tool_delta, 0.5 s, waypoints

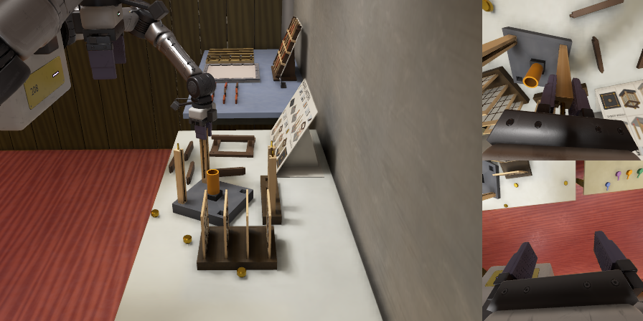R -240 211 809, 0 100 0, 7 0 -100, 94. L -138 625 1442, 0 100 0, 47 0 88, 22. Base. Camera 854, -1 45 89, 100 2 0

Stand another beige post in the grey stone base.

R500500500500500501500 L500500515500500500488
